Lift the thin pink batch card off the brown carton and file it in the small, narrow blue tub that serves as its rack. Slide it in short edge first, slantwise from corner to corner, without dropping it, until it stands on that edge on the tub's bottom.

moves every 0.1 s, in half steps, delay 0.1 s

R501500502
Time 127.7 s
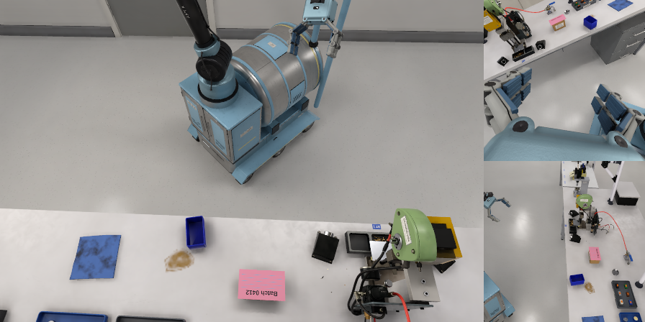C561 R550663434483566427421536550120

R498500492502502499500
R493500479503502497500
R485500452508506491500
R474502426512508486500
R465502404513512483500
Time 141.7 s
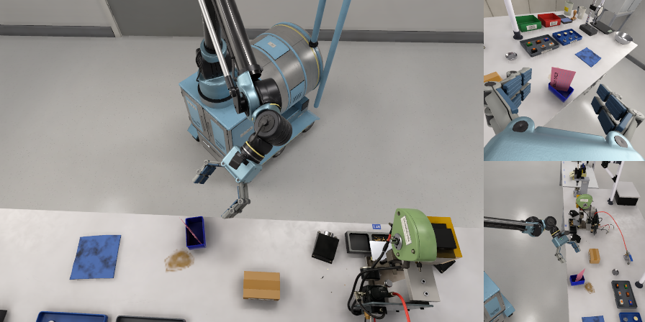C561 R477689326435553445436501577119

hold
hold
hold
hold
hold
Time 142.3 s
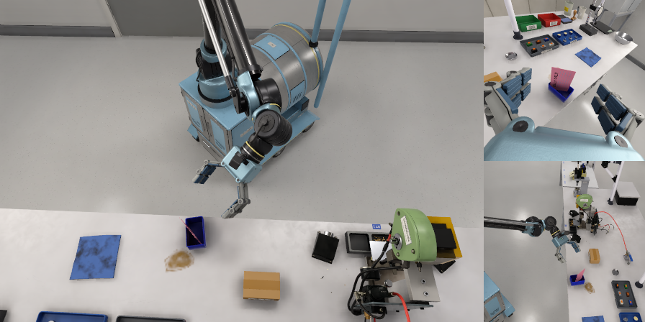C561 R477689326435553445436501577119

done
